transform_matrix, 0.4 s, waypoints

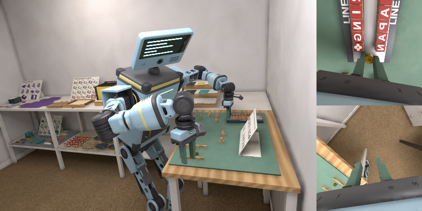R 540 -373 214, 0 1 -100, -14 -99 -1, 36. L 328 490 47, 1 -1 -100, 19 -98 1, 21. Base. Camera 942 -953 633, -64 71 -29, 76 64 -11
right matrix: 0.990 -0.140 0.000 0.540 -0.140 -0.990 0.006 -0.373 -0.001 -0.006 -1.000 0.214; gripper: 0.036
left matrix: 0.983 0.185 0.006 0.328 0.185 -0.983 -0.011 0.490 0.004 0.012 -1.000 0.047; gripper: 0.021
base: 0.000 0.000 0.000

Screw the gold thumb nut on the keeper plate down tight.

left matrix: 0.997 0.074 0.011 0.328 0.074 -0.997 -0.006 0.489 0.010 0.007 -1.000 0.047; gripper: 0.000
